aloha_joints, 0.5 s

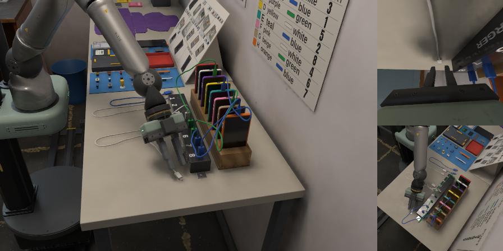R joints 31 34 -19 99 -51 12 76, 467 -524 38, 22 -67 -71, 95 32 -1, 23. Torso joints 360. Base. Camera 335 -1148 621, 20 78 -59, 97 -22 4
[0.533, 0.598, -0.333, 1.728, -0.892, 0.217, 1.322, 0.21, 0.360, 0.000, 0.000, 0.000]

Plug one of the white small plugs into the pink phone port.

[0.491, 0.656, -0.398, 1.723, -0.904, 0.162, 1.371, 0.21, 0.360, 0.000, 0.000, 0.000]
